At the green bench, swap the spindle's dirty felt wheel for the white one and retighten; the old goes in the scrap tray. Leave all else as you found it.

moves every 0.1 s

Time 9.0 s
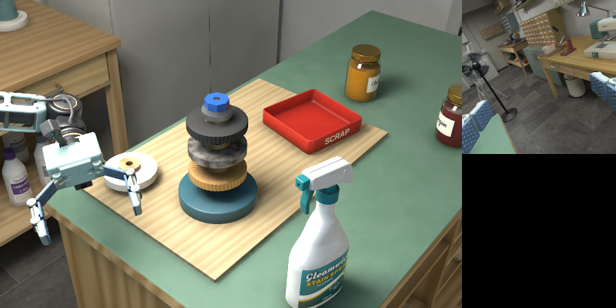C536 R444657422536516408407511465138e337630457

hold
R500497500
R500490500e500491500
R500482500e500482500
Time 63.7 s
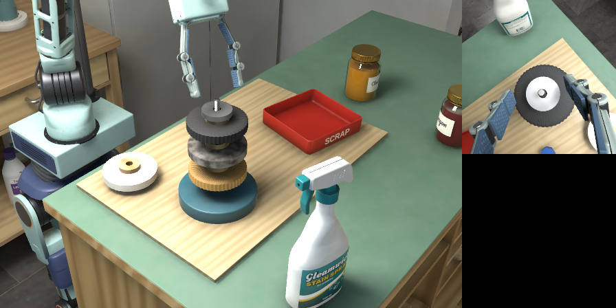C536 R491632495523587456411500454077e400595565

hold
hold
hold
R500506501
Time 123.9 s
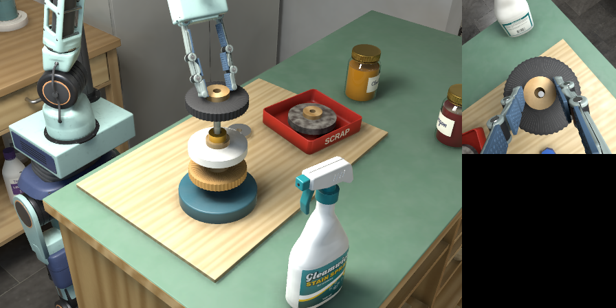C536 R492634495523587456411500454046e407595577

R500527501
R500522501
R499515500
R499510500500500500518
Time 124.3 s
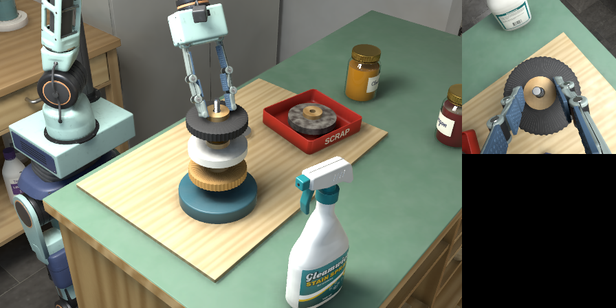C536 R492644495523587456411500454046e405594578

R500506500
hold
hold
hold
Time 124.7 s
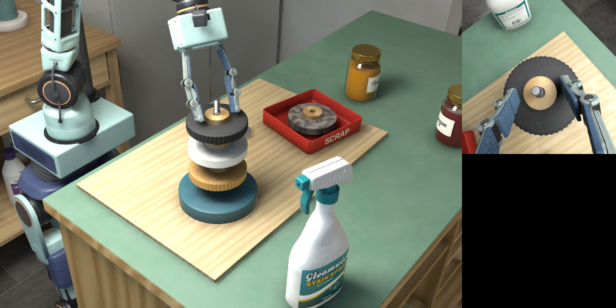C536 R492645495523587456411500454065e405594578

hold
R500493500
R500484501
R500473503500499500500
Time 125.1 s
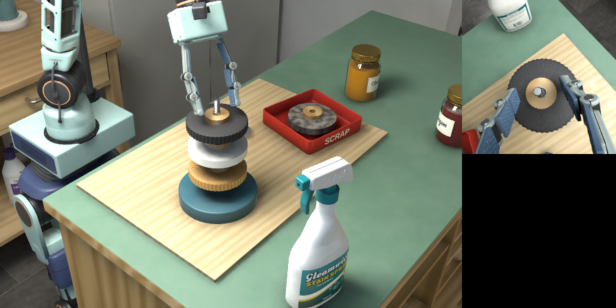C536 R492641495523587456411500454065e405594578

R501468508500498500500
R505478524500496500500
R508494540500495501500
R509508547500494501500
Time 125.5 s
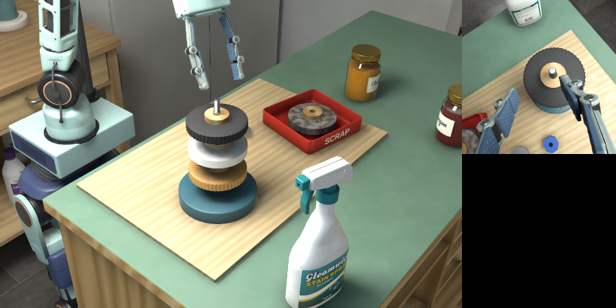C536 R494634508526587457414500448065e402594579

R509519546500493500512
R508526543500492500500
R508528541500492500500
R508530540501492500500
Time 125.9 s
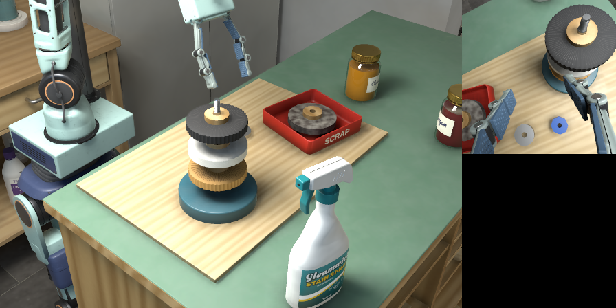C536 R497645527531586460421500439077e393593580

R508533538501491500500
R507536536501491500500
R507537535501492500500
R507538533500492500500
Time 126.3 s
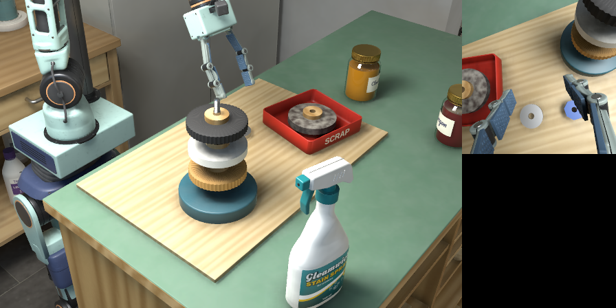C536 R501661543535586464429500429077e389592581

R506541530500492500500
R505543527501492500500
R504544523501492500500
R503541516500494500500
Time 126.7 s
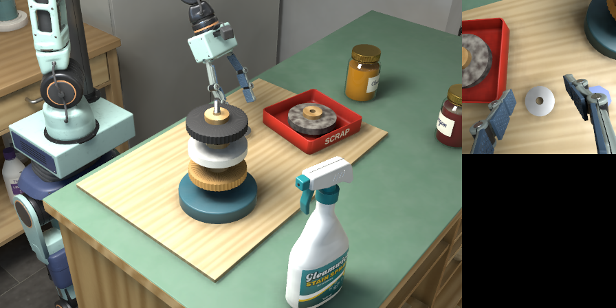C536 R502680554539586469438500422077e391592582

R502537511501495500500
R501528506501496500500
R500519502
R499509501500499500500
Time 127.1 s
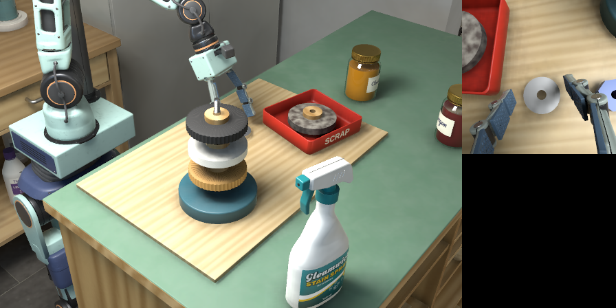C536 R503691556540587471441500419077e395593582

hold
hold
hold
R501505500
R500511500
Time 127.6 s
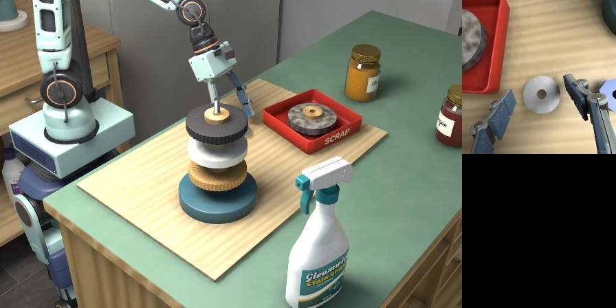C536 R503692556541587471442500419077e395593583

R500514500
R500512500
R500507500
hold
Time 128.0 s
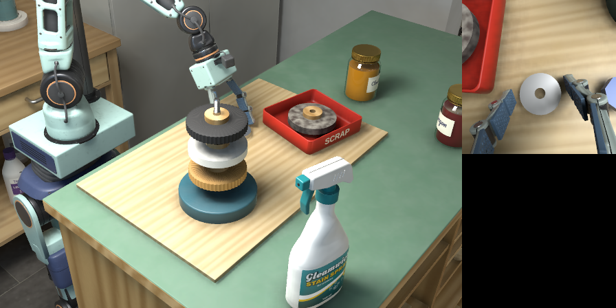C536 R503697556541587471442500419077e398593583

hold
R500500500500500500476
hold
hold
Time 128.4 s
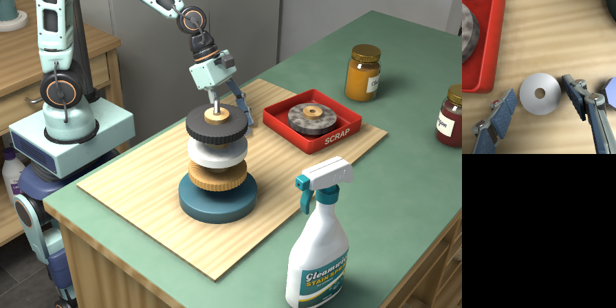C536 R503697556541587471442500419068e398593583

hold
hold
hold
R500500500500500500494
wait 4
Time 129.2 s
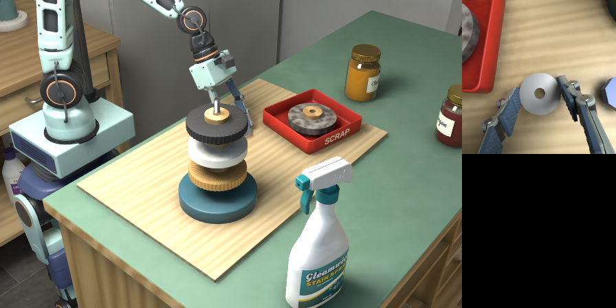C536 R503697556541587471442500419058e398593583

R500492500
R500483499500501500500
R499472498500502500500
R499463495500504500500
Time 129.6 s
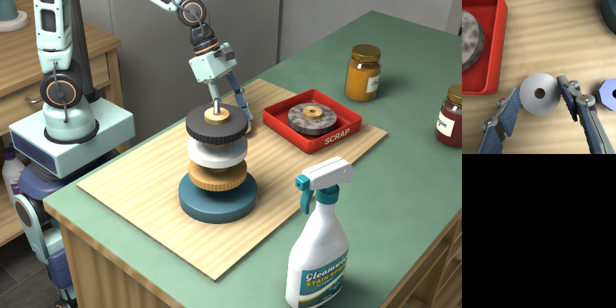C536 R503690556540587470441500420058e395593582

R498455490500506500500
R498452485500506500500
R497453480500507500500e491500494
R496455476500508500500
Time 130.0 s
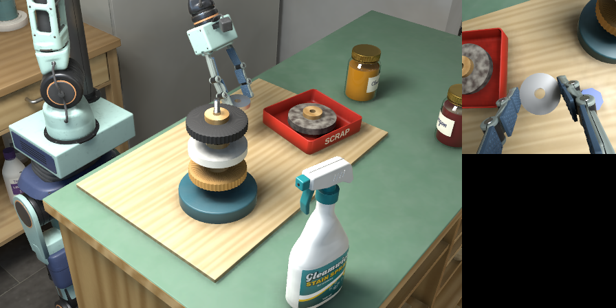C536 R502672551538587467434500425058e389593581

R495457473500508500500
R494459470499508500500
R494461467499508500500
R494463465499508500500
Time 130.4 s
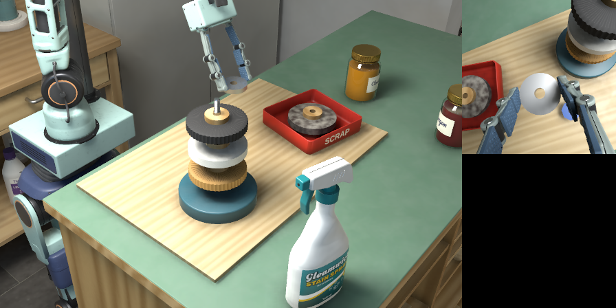C536 R499651537533587463425500434058e390593580

R493465463500508500500
R492466460500508500500
R492470459499508500500
R492473457499508500500
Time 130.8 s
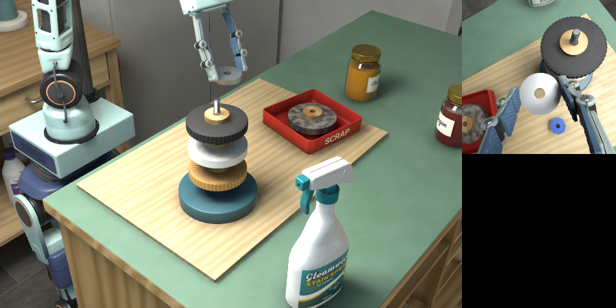C536 R496636519528587459417500443058e396593580

R492476455499507500500
R492481455499506500500
R493492459499506499500
R494503466499505499500
